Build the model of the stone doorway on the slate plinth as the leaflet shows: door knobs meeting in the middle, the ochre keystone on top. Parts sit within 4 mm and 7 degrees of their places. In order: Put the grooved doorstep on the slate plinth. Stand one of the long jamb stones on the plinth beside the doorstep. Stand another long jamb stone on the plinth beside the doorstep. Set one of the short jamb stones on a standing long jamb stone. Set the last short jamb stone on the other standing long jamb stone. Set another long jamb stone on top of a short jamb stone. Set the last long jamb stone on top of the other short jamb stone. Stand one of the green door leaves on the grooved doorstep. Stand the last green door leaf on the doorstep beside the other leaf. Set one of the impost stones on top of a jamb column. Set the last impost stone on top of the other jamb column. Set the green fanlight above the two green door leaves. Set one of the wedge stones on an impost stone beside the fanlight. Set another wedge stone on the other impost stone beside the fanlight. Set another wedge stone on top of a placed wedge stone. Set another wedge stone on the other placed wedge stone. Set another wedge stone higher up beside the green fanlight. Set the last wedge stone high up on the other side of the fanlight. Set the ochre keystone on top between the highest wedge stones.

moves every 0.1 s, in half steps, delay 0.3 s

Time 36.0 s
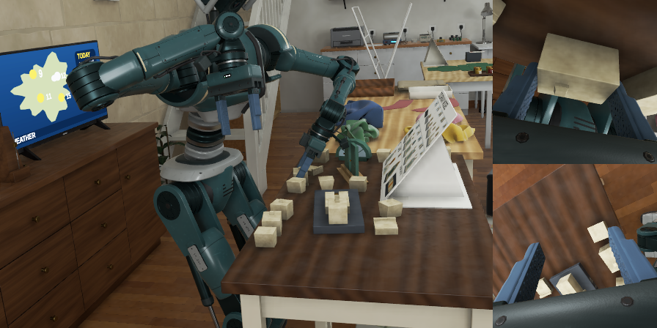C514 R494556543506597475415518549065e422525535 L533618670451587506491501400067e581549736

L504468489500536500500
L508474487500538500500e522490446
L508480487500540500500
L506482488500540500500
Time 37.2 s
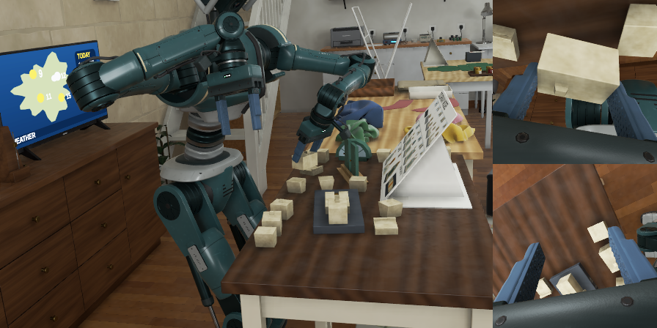C514 R494556543506597475415518549065e422525535 L537603663467586538426501433067e590545710

L508490484500538500500
L510490483500538500500e500482453
L511492482500538500500e500466450
L511492482500538500500e499464451
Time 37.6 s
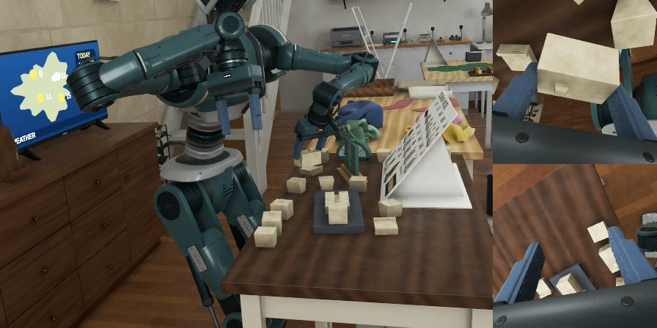C514 R494556543506597475415518549065e422525535 L539601660478586546410500456067e590544700

R500500500 L510494480500538500500e497470455
L510494480500538500500e494462452
L512496479500540500500e494462455
L512496479500540500500e493478463
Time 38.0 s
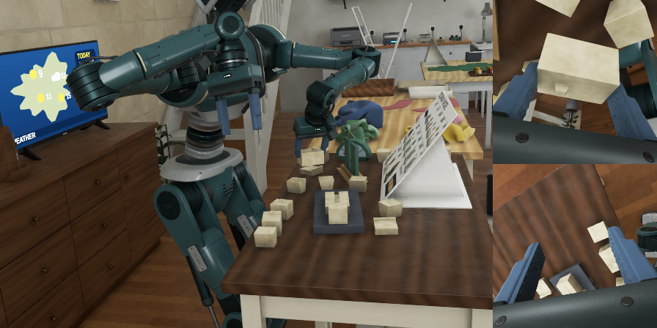C514 R494556543506597475415518549065e422525535 L542599656491586550402500483067e590539690

L511496477500538500500e490468460
Re500498500 L511498477499538498500e487464460
L512500476499538498500e488478467
L512500476500538500500e490488473
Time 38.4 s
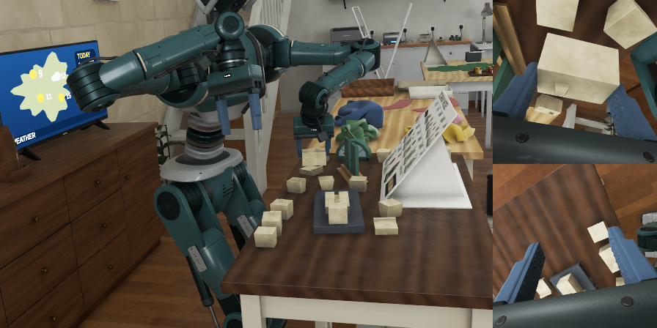C514 R494555543506597475415518549065e422525535 L544598652506586551401500511067e588532680

L511502477500538500500
L512500476500540500500
L512500476500538500500
L511502474500538500500
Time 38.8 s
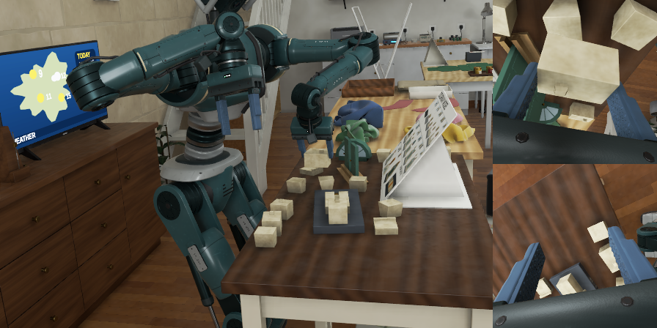C514 R494556543506597475415518549065e422525535 L547599647520586547408500538067e586528673

L511502474500538500500
L511502474500538500500
L511504474500538500500
L509504476499540498500
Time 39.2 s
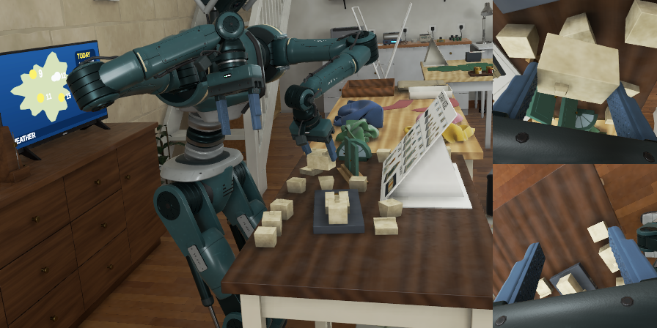C514 R494555543506597475415518549065e422525535 L549599642532586540422499563067e584526668

L508504474497540500500
L508504474498538501500
L508504474500538500500
L508504474500538500500
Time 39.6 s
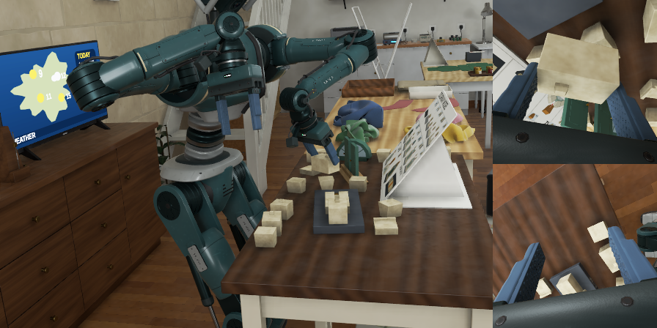C514 R494556543506597475415518549065e422525535 L551600636542586530443500582067e582525665

L508504474500538500500e496484495
L510504473499538498500e498484497
L507504472499538498500e499490498
L505506474500538500500e504502505
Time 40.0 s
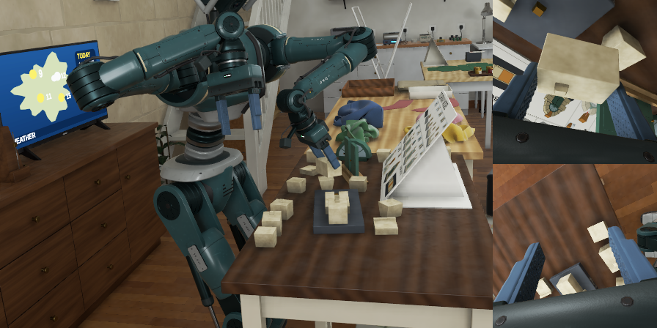C514 R494556543506597475415518549065e422525535 L553601631548586517468499595067e581523664

L507506475500538500500e506500508
L506506478500534500500e506496508
L504504482499528498500
L502502486499520498500
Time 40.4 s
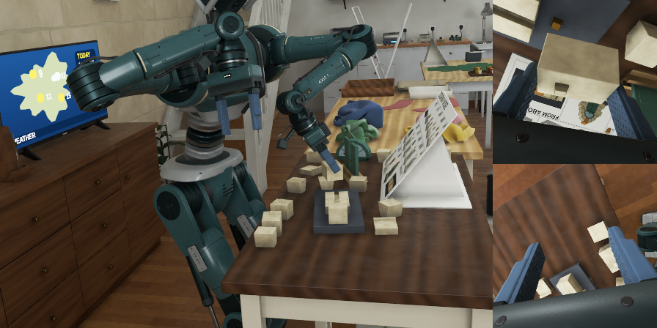C514 R494555543506597475415518549065e422525535 L555602625551586503495499600067e581522663

L501500492500510500500
hold
hold
hold
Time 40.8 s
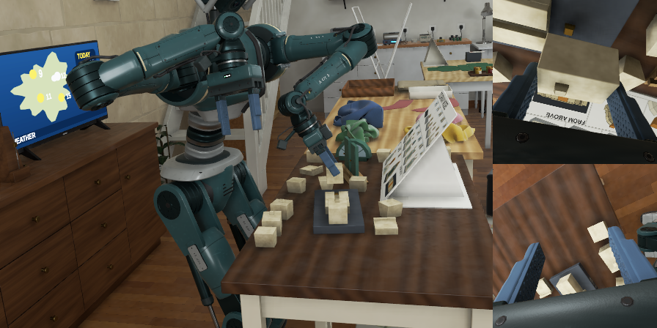C514 R494556543506597475415518549065e422524535 L556603622551586494514499599067e581521664

L503510500
L504522502
L503528500
L502526499
L500520497
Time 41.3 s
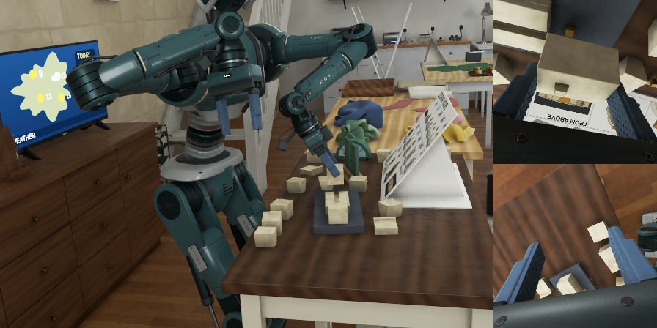C514 R494555543506597475415518549065e422524535 L556605622551586494514499599067e581521664

L499518498
L499516498
L500514500
L500512500
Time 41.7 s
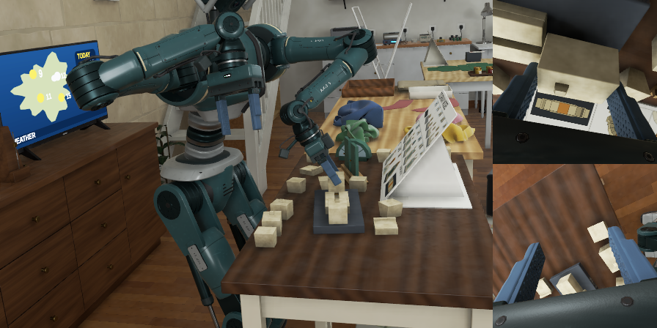C514 R494555543506597475415518549065e422524535 L557610621551586494514499599067e581525664

L500510500
L500506500
hold
hold
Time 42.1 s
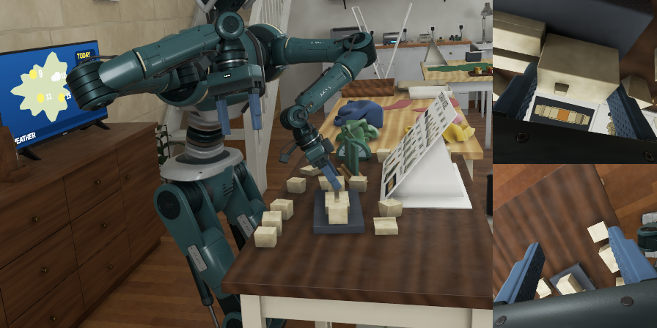C514 R494556543506597475415518549065e422524535 L557613621551586493514499599067e581527663

L500502500500500500523
hold
hold
hold
hold
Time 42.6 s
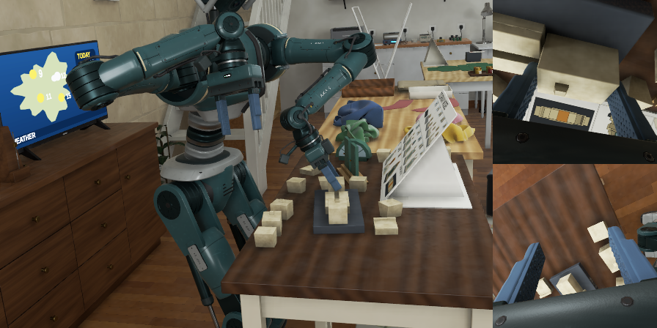C514 R494556543506597475415518549065e422524535 L557613621551586494514499599073e581528663

hold
L496492501
L488478501
L472460499500502503500
L452440496502504506500
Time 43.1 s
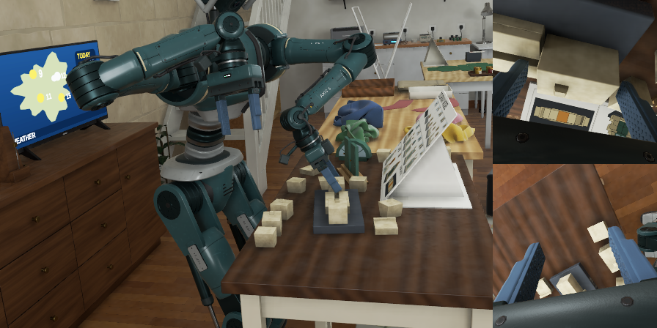C514 R494556543506597475415518549065e422524535 L557613621551586494514499599090e581528663

L440448482502508513478
L434476464504514522500
L435502453506518528500
L437512449507520530500
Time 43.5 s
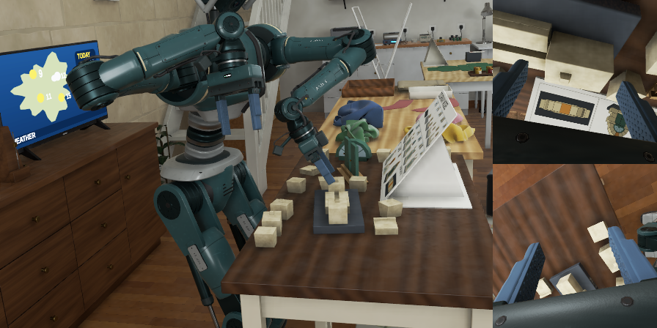C514 R494555543506597475415518549065e422524535 L551606621549587493515499599090e580524661

L439514448508520531500
L439514448510520530500
L440514450511518529500
L440514452510518527500
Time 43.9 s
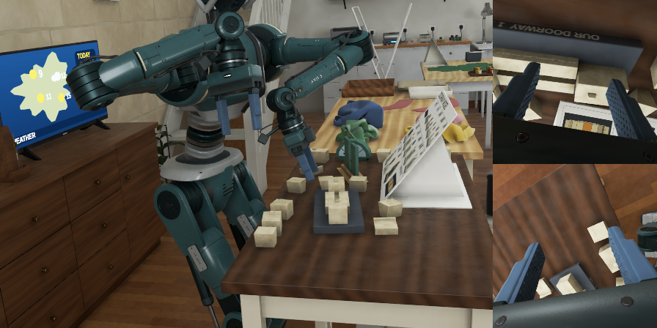C514 R494556543506597475415518549065e422524535 L537604612532594492527499596068e577525658

L449510461508516524500
L464506472506512518500
L480504483504508512500
hold
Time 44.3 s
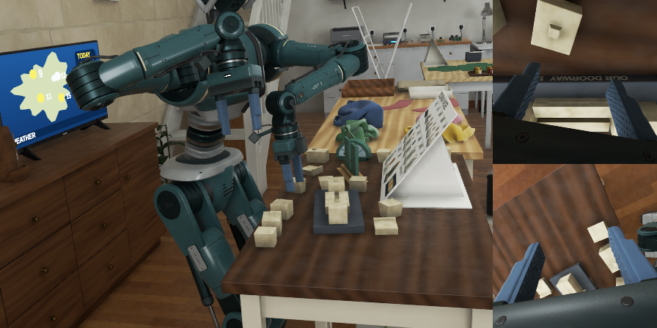C514 R494555543506597475415518549065e422524535 L524607602510599498540498592068e572532652

L499500498
hold
hold
L495510504
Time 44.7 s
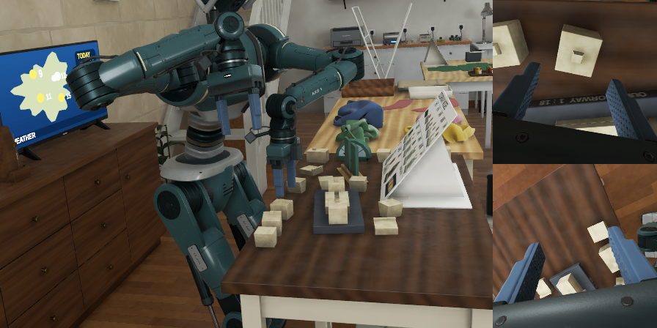C514 R494556543506597475415518549065e422524535 L519608597501600501546499589068e570536650

L489522506500498497500
L486534508
L488538507e488518491
L491542504e491518494
L496540501e493518498
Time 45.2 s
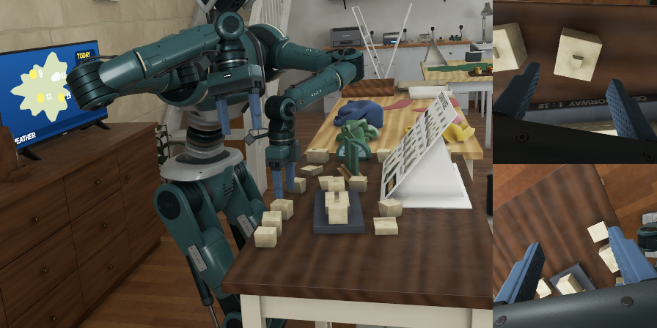C514 R494555543506597475415518549065e422524535 L518610598502600501545499589068e569537649

L498534501e494518499
L498528501e498512501
L500516500e497508500
hold
